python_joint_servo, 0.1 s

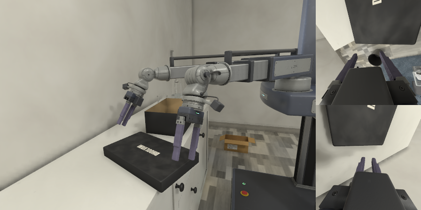R joints -45 232 228 3 -56 -119, 751 533 101, 35 44 -83, 20 83 52, 20. L joints 52 78 78 -11 -68 -71, 426 693 86, 8 41 -91, -35 -84 -41, 70. Torso joints 589. Camera 303 1128 357, 40 -88 -25, -92 -40 -6
right.servo_j([-0.791, 0.232, 0.228, 0.055, -0.979, -2.071])
right.gripper.move(0.020)
left.servo_j([0.907, 0.078, 0.078, -0.185, -1.192, -1.245])
left.gripper.move(0.070)
torso.move(0.589)

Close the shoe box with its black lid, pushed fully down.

right.servo_j([-0.791, 0.231, 0.228, 0.055, -0.977, -2.071])
left.servo_j([0.908, 0.078, 0.078, -0.185, -1.193, -1.246])
torso.move(0.570)
